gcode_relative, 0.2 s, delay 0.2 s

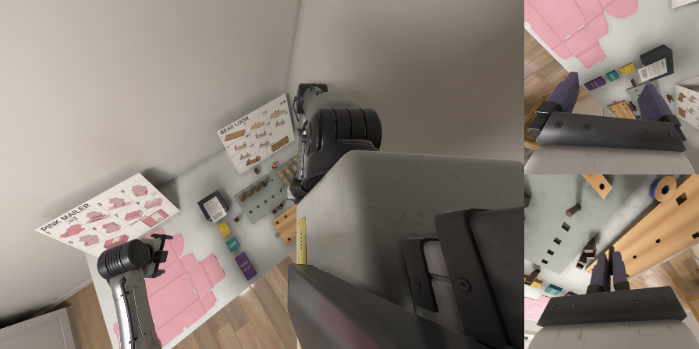R 18 -273 132, 0 0 -100, -100 -6 0, 9. L 497 4 328, 0 0 -100, 0 -100 0, 94. Base. Head -86 69. Camera 164 -56 974, 3 -36 -93, -100 -7 0

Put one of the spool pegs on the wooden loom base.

T1 G91 G1 X-21.1 Y23.5 Z-16.9 A0.0 B0.0 C0.0 S0.4
